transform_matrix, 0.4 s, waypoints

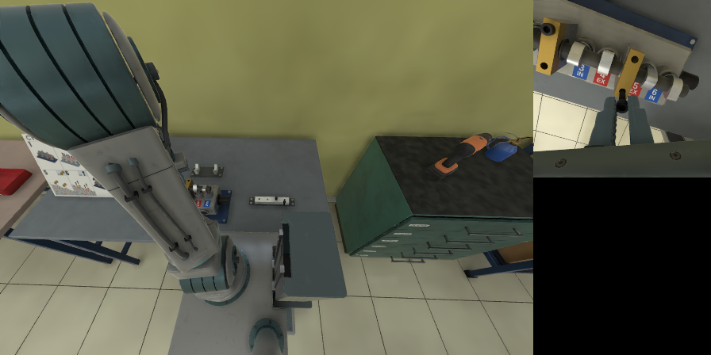R 250 -279 226, 0 0 -100, -91 -41 0, 12. Base. Head -89 54. Camera -75 77 765, 1 -58 -81, -100 -2 0
matrix: 0.412 -0.911 -0.001 0.250 -0.911 -0.412 0.000 -0.279 0.000 0.001 -1.000 0.226; gripper: 0.012
base: 0.000 0.000 0.000
head: -1.547 0.947

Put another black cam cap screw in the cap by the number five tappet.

matrix: 0.411 -0.911 0.000 0.249 -0.911 -0.411 -0.001 -0.279 0.001 0.000 -1.000 0.207; gripper: 0.000
head: -1.546 0.947
